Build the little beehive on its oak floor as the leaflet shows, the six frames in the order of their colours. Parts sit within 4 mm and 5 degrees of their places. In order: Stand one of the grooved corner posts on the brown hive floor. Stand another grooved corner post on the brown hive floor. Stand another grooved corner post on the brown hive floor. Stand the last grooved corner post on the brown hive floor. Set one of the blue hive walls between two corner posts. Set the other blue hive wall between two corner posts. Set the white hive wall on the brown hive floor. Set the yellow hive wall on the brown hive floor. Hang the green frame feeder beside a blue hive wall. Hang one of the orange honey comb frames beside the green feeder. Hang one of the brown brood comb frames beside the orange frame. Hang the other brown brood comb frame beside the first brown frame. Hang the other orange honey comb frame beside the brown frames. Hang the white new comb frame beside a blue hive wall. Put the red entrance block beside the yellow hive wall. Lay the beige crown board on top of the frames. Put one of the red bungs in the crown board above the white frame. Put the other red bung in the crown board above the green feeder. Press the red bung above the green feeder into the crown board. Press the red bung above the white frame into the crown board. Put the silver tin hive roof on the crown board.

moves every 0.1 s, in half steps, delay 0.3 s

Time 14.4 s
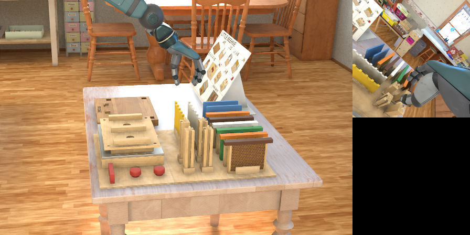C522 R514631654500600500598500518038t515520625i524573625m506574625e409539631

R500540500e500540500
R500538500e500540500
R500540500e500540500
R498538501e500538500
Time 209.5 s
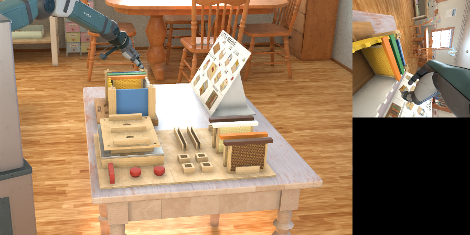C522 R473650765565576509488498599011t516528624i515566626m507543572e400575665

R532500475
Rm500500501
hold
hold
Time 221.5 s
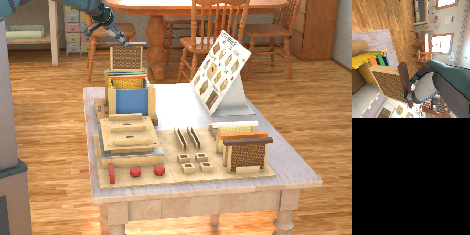C522 R456629767564576512481500598007t515530624i516560625m506545562e388563659

R500530500
R499530498
R500530500
R500528500
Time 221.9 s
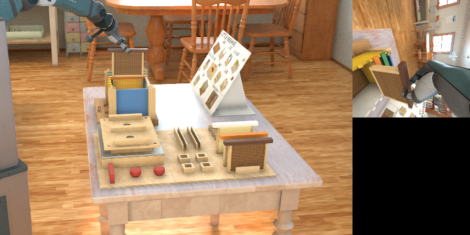C522 R458636767564576511482501598007t516531624i516561626m506545562e389568660

R500516500
hold
Rt500511497i501487496
hold
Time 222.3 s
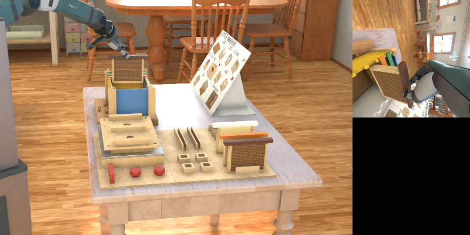C522 R458642767564576511482501598007t516531624i516561626m506545562e390571661

R499504498
R499530498497498499500
R500558500493496497500
R501570502493496497500
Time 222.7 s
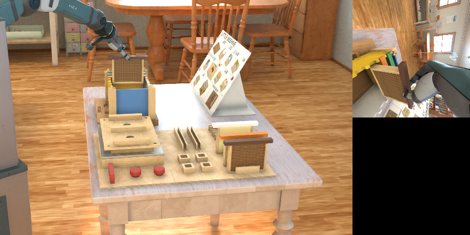C522 R458642767564576511482501598007t516531625i515561626m506545562e390572661

R501568502496496498500
R498556501
R498544501
R499524503
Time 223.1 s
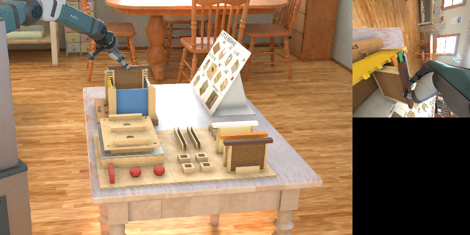C522 R458654767565576510479505598007t516531625i515561626m506545562e390579662

hold
hold
hold
R501502497
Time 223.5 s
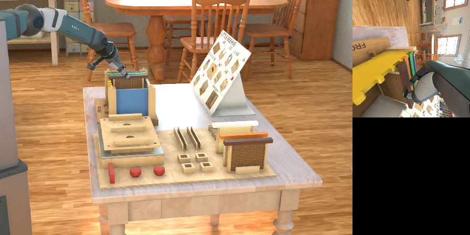C522 R458662768565575510479505598007t516531625i515561626m506545562e391587663

R501504497502500499500
R500506500
R499506503
R500508500
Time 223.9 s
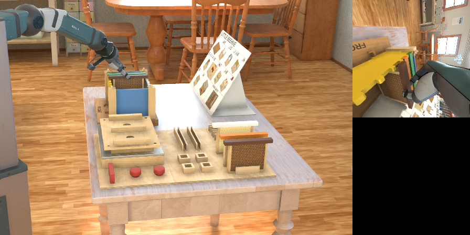C522 R458662767565575510479505598007t516531625i515561626m506545562e391587663

R499506498
hold
hold
hold
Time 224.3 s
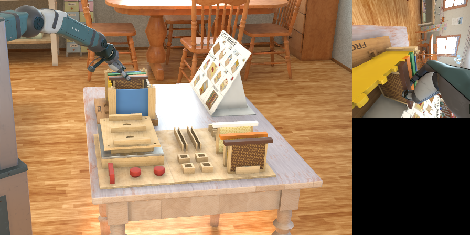C522 R458663767565575511479505598007t516531625i515561626m506545562e391588663

Rt500506498i501494498
Rt500501500i500501500
Rt500498500i500502500
R502502499t500497500i499505500
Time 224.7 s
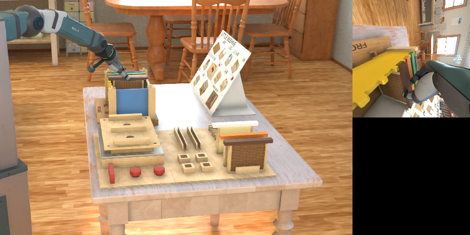C522 R458664767565575511479505598007t515531625i515560626m506545562e391588663

Rt500497500
hold
Ri499505501
Rt500501500i499506501
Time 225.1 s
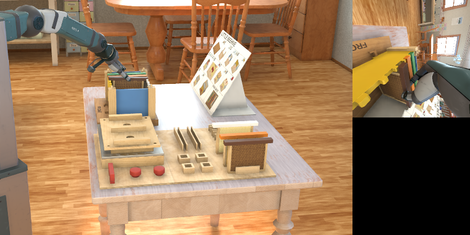C522 R458664767565575511479505598011t515527625i515561625m506545562e391588663

R498494501i499507501
R498476501i499507501
R499456503i499507501
R499436503m500500501
R503444482503504501500i500499500m500499505
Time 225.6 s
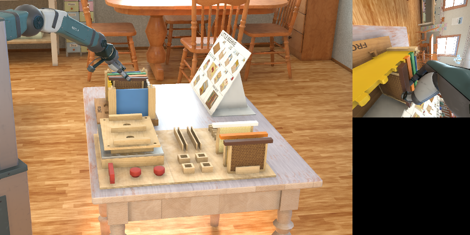C522 R458663767565575511479505598013t515527625i515564625m506545562e391587663

R509464447507510503500t500501499i501497499m500498507
R509484440508512505500m500499505
R505494463t500501500m500498504
Ri500499500m500499504
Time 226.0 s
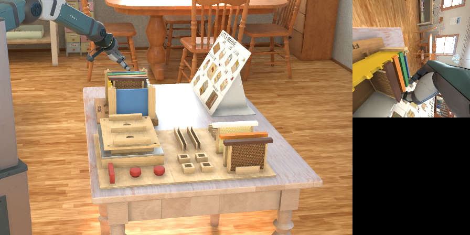C522 R458652765565575511480503598014t515527625i514569626m506544565e390578662

R503502501500500500500
hold
Rm500501502
R484506494500498500500
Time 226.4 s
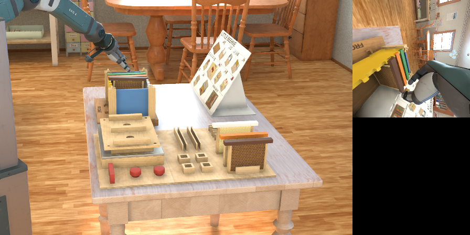C522 R459651759564576510485500599011t516528625i515566625m506542571e391567659

R460518483500496500500
R447526477500496500500m500501501
R451534479500496500500m500501501
R467540486
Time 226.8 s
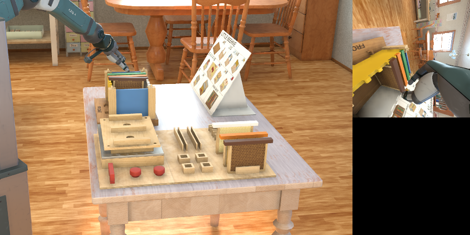C522 R457652758564576511484500599011t516528625i515566625m507543573e391566659

R486542493
R496532498
R498514501500500500500
hold
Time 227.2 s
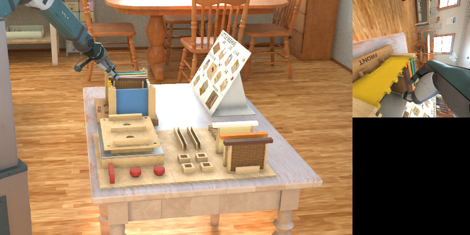C522 R448659754564576513481500598011t516528625i515566625m507543574e388563659

hold
hold
hold
R500500507
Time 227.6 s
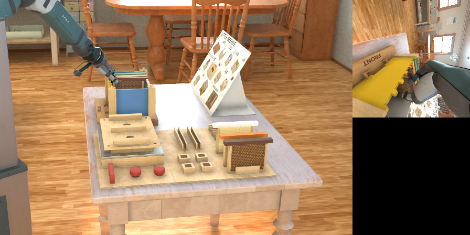C522 R448662754564576513481499598011t516528625i515566625m507544574e388565660

R500500512i500499500
R499500513500498500500
R499500510
R500500507
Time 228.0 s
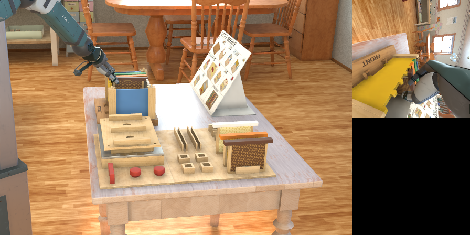C522 R448662754564576513481499598011t516528625i515565625m507544574e388565660

R499500506
hold
hold
hold
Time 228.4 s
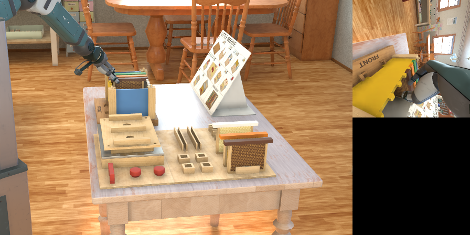C522 R448662756564576513481500598011t516528625i515565625m507544574e388567660

Ri500501500
hold
R500496500t500497500i500503500
R500472500t500496500i500505500
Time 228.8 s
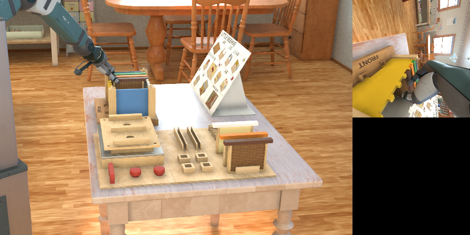C522 R448662757564576513480499598011t516528625i515565625m507544574e388567661

R500442500
R516436499500502500500
R537454495500504500500
R559480493498508501500
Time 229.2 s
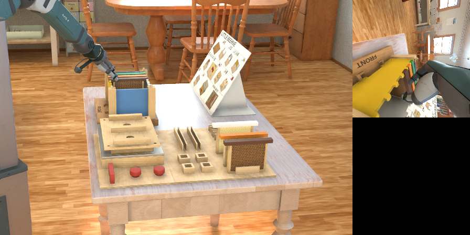C522 R448659757564576513480499598016t515525625i516568625m507544574e388566660

R573496491498508501500
R554502492499506498500
R523502495
hold
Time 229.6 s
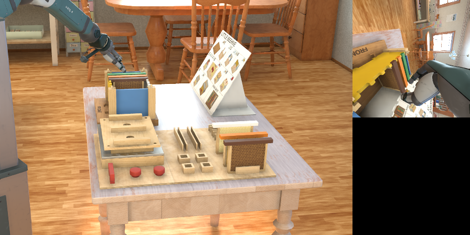C522 R456651756564576510485500599018t515524625i516570625m507544574e389562658

hold
hold
B497500500
B492500500
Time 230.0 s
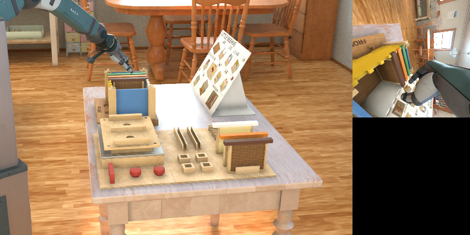C522 R461651755565576509486500599018t515524625i516570625m507544574e392566658

B485500501
B478500501
B471500502
B464500502
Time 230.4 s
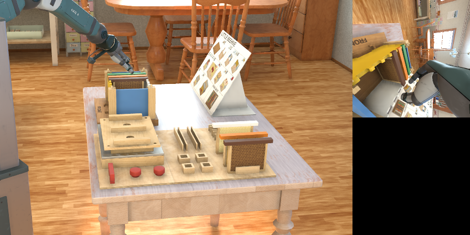C522 R463651753565575509486500599018t515524625i516570625m507544574e393566656

B458500502
B453500502
B448500503
B443500503
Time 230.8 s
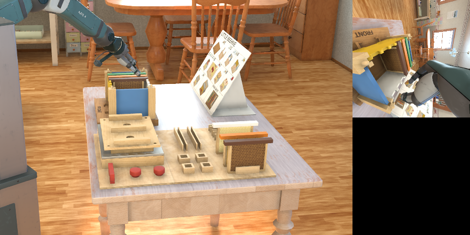C522 R470651744565575509486500599018t515524625i516570625m507544574e400566648

B439500503
B435500504
B431500504
B429500504
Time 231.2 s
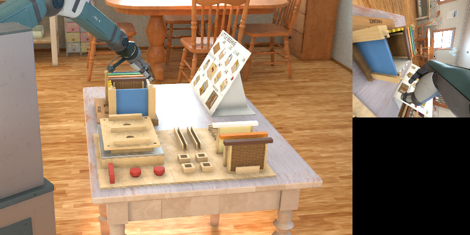C522 R484651727565575510485500599018t515524625i516570625m507544574e414566632

B428500504
B426499504
B425499504
B425500502
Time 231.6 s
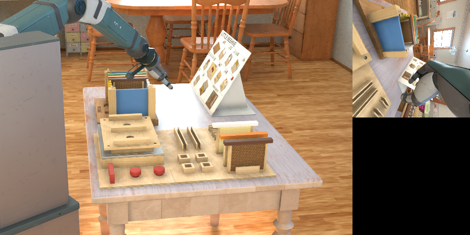C522 R502651706565575510484500599018t515524625i516570625m507544574e433566610

B427500501
B428500503
B430500504
B433500503
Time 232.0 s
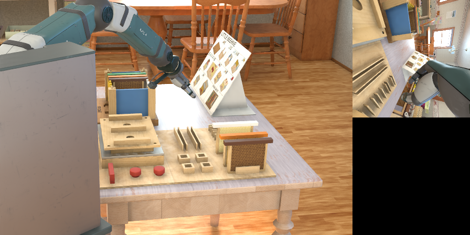C522 R522651684565575511483500599018t515524625i516570625m507544574e453566587

B436500504
B440499504
B444500503
B449500501
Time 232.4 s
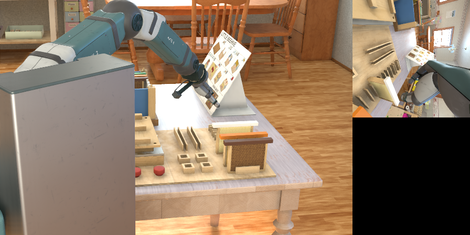C522 R540651663565575512482500598018t515524625i516570625m507544574e473566566

B454500501
B461500503
B467500502
B474500501
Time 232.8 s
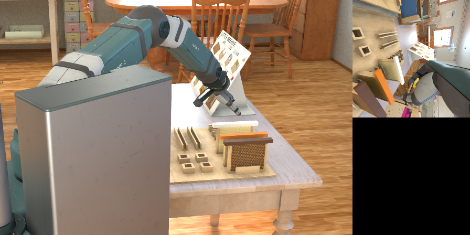C522 R555651647564576512481500598018t515524625i516570625m507544574e488566549

B480500501
B487500500
hold
hold
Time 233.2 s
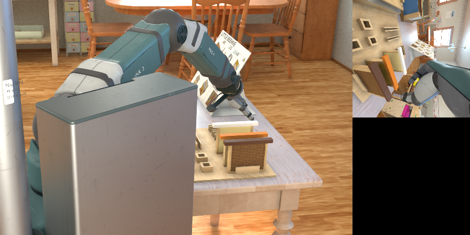C522 R563651638564576512481500598018t515524625i516570625m507544574e498566538

hold
hold
hold
R497538502
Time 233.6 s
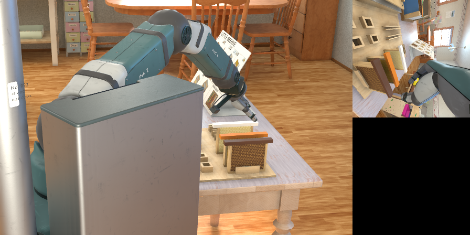C522 R564651637564575512481500598018t515524625i516570625m507544574e500566536

R493578507
R494590506501500502500
R498574504
R498556501
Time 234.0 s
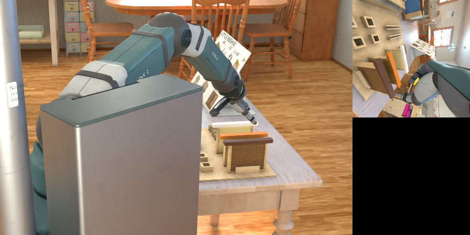C522 R564656637564576512481500598018t515524625i516570625m507544574e500567536

R498542501
R498524501
hold
hold
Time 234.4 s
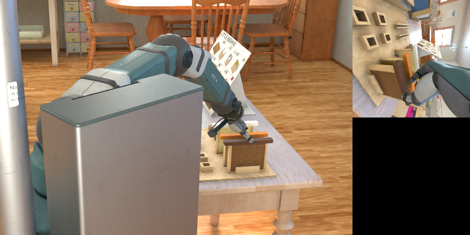C522 R563671638564576513481500598018t515524625i516570625m507544574e502580539

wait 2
Rt500507500i500495500
hold
Rt500507500i500495500
Rt500506500i500495500
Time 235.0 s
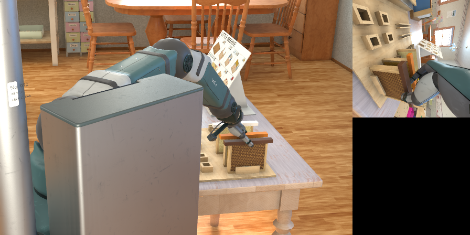C522 R563673638564576513481500598018t515524625i516570625m507544574e502582539

Rt500505500i500495500
Rt500501499i500499499
Rt500505498i500495498m500500499
Rt500510496i501491497m500500497
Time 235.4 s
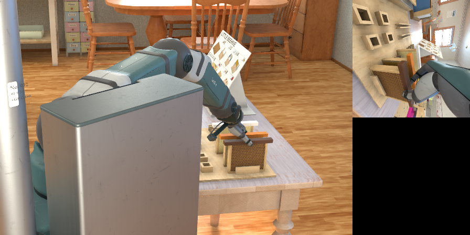C522 R563673638564576513481500598008t516532625i516565626m507544574e502582539

Rt501513496i502488497
Rm500500497
Rt501511497m500500497
Rm500500497
R500488500m500500497
